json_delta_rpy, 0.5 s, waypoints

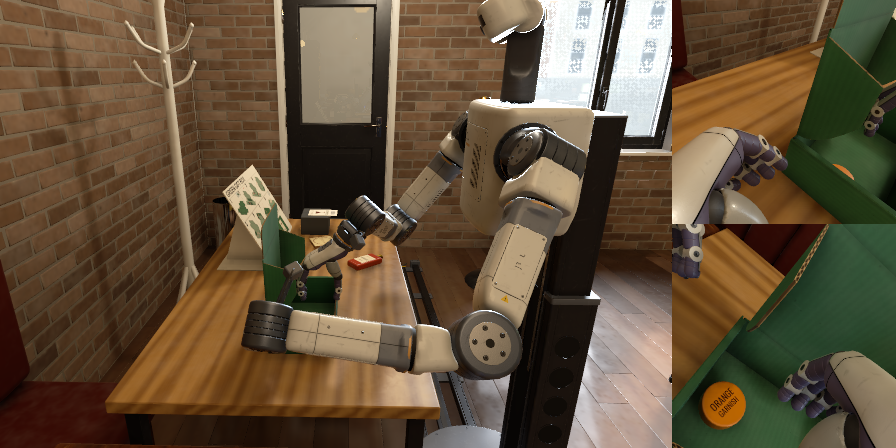R 478 51 909, 0 0 -100, 100 0 0, 64, tips 15 7 125, 21 86 126, 4 87 126, -12 87 122, -27 89 109. L 532 237 917, -44 -58 -69, -83 55 6, 81, tips 15 1 124, 21 -95 126, 4 -95 125, -13 -96 122, -27 -93 108. Base. Camera 418 993 1413, 2 -94 -33, -100 -2 0

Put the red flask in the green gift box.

{"right": {"position": {"x": -59.2, "y": -170.6, "z": 7.9}, "rotation": {"roll": 0.0, "pitch": 0.2, "yaw": -1.5}, "thumb": {"thumb_x": 0.0, "thumb_y": -1.0, "thumb_z": 0.0}, "index": {"index_x": 0.0, "index_y": 0.8, "index_z": 0.0}, "middle": {"middle_x": 0.0, "middle_y": 0.3, "middle_z": 0.0}, "ring": {"ring_x": 0.0, "ring_y": 0.2, "ring_z": 0.0}}, "left": {"position": {"x": -0.1, "y": -0.5, "z": 0.0}, "rotation": {"roll": 0.1, "pitch": 0.0, "yaw": 0.0}, "thumb": {"thumb_x": 0.1, "thumb_y": -0.5, "thumb_z": 0.0}, "index": {"index_x": -0.1, "index_y": 0.3, "index_z": 0.0}, "middle": {"middle_x": 0.1, "middle_y": -0.2, "middle_z": 0.0}, "ring": {"ring_x": 0.0, "ring_y": -0.2, "ring_z": 0.0}, "little": {"little_x": -1.0, "little_y": -3.0, "little_z": -1.5}}, "base": {"forward": 0.0, "left": 0.1, "turn_left": 0.0}}
